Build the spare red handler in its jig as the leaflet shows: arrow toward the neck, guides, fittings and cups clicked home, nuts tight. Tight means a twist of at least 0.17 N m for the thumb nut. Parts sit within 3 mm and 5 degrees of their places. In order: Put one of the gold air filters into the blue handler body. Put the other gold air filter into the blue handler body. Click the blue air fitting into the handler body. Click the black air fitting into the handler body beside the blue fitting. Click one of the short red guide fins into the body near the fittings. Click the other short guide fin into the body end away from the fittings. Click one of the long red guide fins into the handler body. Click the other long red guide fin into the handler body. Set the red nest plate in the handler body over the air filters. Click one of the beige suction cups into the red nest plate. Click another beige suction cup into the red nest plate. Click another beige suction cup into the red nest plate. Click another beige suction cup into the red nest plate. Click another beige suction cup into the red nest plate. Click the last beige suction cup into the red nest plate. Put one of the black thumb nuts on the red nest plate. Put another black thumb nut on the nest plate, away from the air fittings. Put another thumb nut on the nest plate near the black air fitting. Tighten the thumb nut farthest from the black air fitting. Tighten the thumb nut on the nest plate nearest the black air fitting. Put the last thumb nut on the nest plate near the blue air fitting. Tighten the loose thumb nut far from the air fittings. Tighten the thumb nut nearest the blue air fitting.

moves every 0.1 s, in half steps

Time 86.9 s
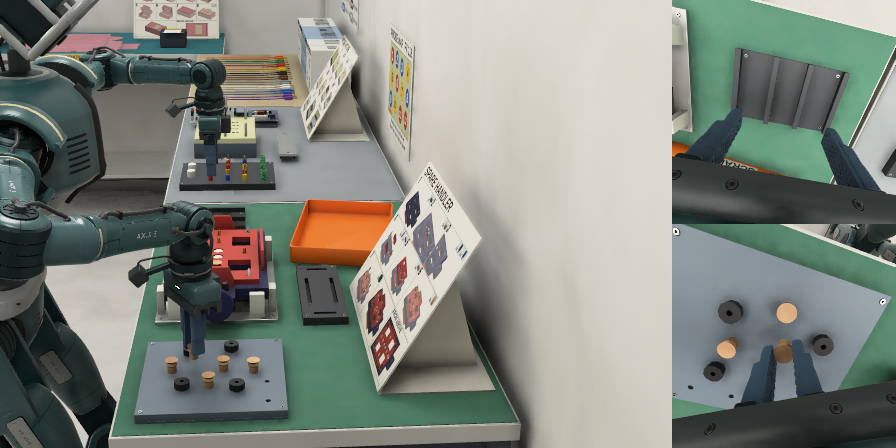C520 R442680594499600501442499582018e394613538 L430659771500600501494499600085e362608803

R502444546
R503450570e559492523
R502458584e574496536
R503464594e584498544
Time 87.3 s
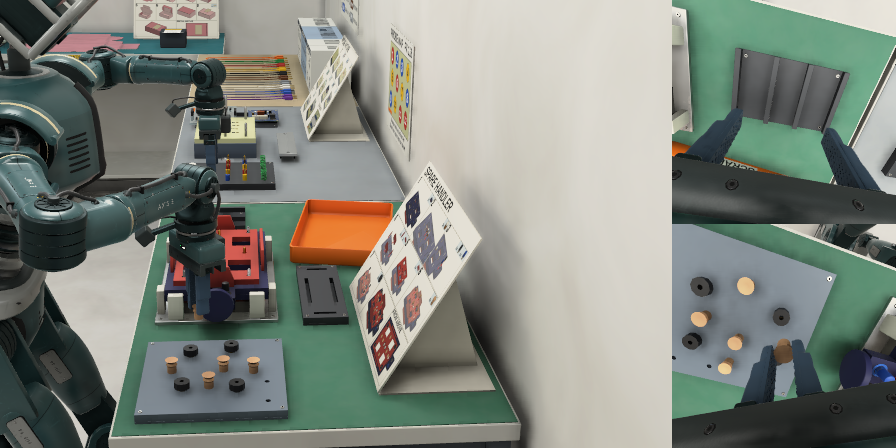C520 R442670610499600500442499582018e405612543 L430659771500600501494499600085e362608803

R501472596e585502554
R501472596e583504562
R501474600e583498572 L500498500
R503482600e578496580
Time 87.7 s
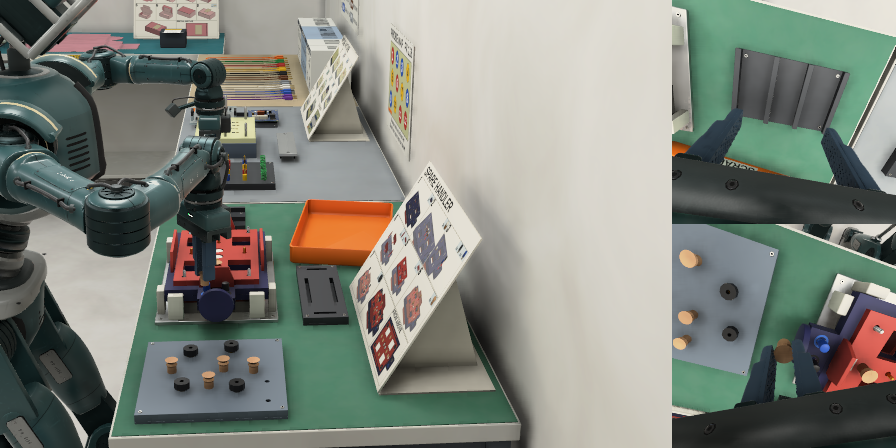C520 R443664632499600500442499582018e424612557 L430659771501600501494499600085e362608803

R503484600e572494586
R501486600
R501490600
R501498602
